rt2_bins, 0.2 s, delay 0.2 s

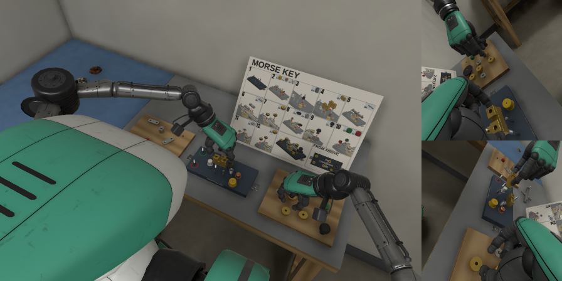R 431 -240 77, 0 0 -100, 23 97 0, 10, tips 16 29 124, 15 65 125, 6 43 74, -10 40 66, -21 39 59. L 461 -6 110, 0 0 -100, 3 100 0, 24, tips 14 -20 124, 14 -73 125, 6 -45 63, -10 -43 56, -22 -42 51. Base. Camera -45 -220 849, 58 28 -77, 44 -90 1

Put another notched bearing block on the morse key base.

0 128 128 128 128 128 128 227 128 128 128 128 128 128 128 128 128 128 128 128 128 128 128 128 128 126 128 128 128 233 128 128 128 128 128 128 128 128 128 128 128 128 128 128 128 128 128 128
